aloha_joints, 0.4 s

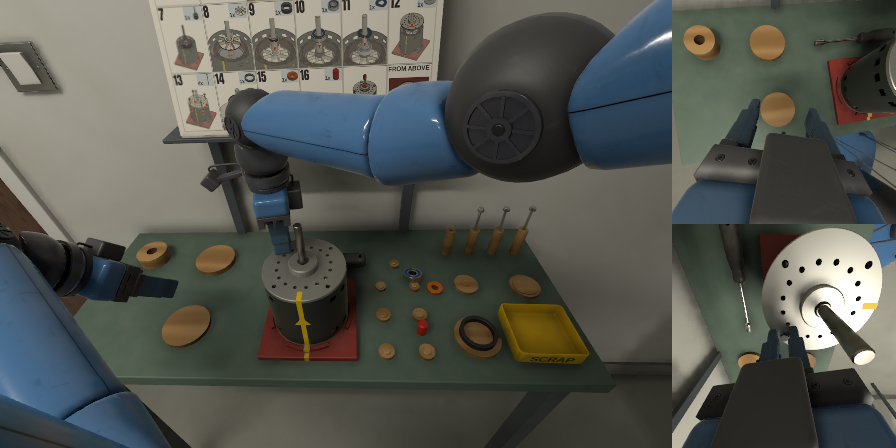R joints -46 55 28 0 -83 130, 519 234 940, 0 0 -100, -99 -11 0, 16. L joints 48 4 103 33 -93 -65, 452 445 933, 53 -22 -82, -39 -92 0, 66. Torso joints 754. Base. Camera 105 140 1314, 77 -1 -64, -5 -100 -5
[0.830, 0.071, 1.795, 0.570, -1.624, -1.126, 0.70, -0.798, 0.959, 0.487, -0.001, -1.448, 2.262, 0.17, 0.754, 0.000, 0.000, 0.000]

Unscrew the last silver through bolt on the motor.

[0.831, 0.070, 1.796, 0.571, -1.625, -1.127, 0.70, -0.800, 0.955, 0.495, -0.001, -1.452, 2.305, 0.00, 0.754, 0.000, 0.000, 0.000]
